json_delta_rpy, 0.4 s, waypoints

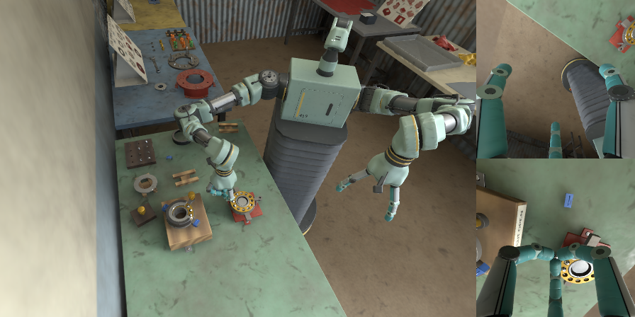R 469 -324 78, 0 0 -100, -28 96 0, 6, tips 0 -12 132, 10 5 132, -9 5 132. L 543 108 331, 0 0 -100, 0 -100 0, 142, tips 0 82 147, 71 -41 147, -71 -41 147. Base. Camera 1014 -247 928, -66 -4 -75, -15 99 7

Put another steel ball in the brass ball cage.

{"right": {"position": {"x": 36.3, "y": 69.5, "z": -15.3}, "rotation": {"roll": 0.0, "pitch": 0.1, "yaw": -2.0}, "grip": 0.00, "thumb": {"thumb_x": 0.0, "thumb_y": 3.4, "thumb_z": -1.9}, "index": {"index_x": -5.0, "index_y": -4.0, "index_z": -4.0}, "middle": {"middle_x": 5.0, "middle_y": -3.0, "middle_z": -4.0}}, "left": {"position": {"x": -0.2, "y": 0.3, "z": 0.0}, "rotation": {"roll": -0.1, "pitch": -0.1, "yaw": 0.0}}, "base": {"forward": -0.2, "left": -0.3, "turn_left": 0.0}}
